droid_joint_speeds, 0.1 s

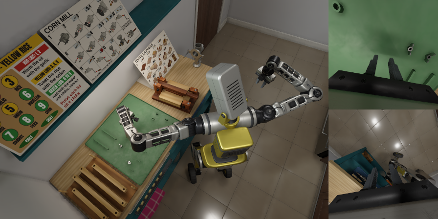R joints 102 81 -75 124 -72 110 -68, 312 -329 217, 0 1 -100, -91 -42 0, 34. L joints 55 109 -72 90 -79 75 -150, 250 617 70, 0 0 -100, -75 66 0, 30. Torso joints 397. Base. Camera -371 334 1279, 50 1 -87, -14 -99 -9

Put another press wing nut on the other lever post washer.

[0.00, 0.00, 0.00, -0.01, 0.00, 0.00, -0.01, 0.69, 0.00, -0.02, 0.01, -0.01, -0.01, 0.01, 0.01, 0.72, 0.000, 0.000, 0.000, 0.39]
